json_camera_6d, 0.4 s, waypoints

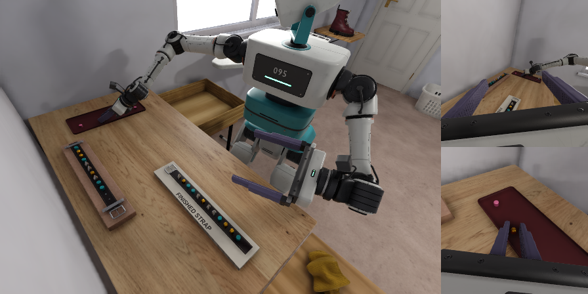R -560 -139 1065, -82 38 42, 5 -68 73, 23. L 70 22 556, -89 -32 34, 44 -79 42, 128. Base. Camera 692, 8 -73 -68
{"right": {"position": [-0.560, -0.139, 1.065], "rotation": [-0.566, -0.624, -0.539, 0.054, -0.680, 0.731], "gripper": 0.023}, "left": {"position": [0.070, 0.022, 0.556], "rotation": [-0.135, -0.520, -0.843, 0.441, -0.793, 0.419], "gripper": 0.128}, "base": [0.000, 0.000, 0.000]}

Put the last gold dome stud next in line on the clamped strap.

{"right": {"position": [-0.560, -0.140, 1.064], "rotation": [-0.566, -0.623, -0.540, 0.052, -0.680, 0.731], "gripper": 0.000}, "left": {"position": [0.070, 0.022, 0.556], "rotation": [-0.135, -0.520, -0.843, 0.441, -0.793, 0.419], "gripper": 0.128}, "base": [0.000, 0.000, 0.000]}
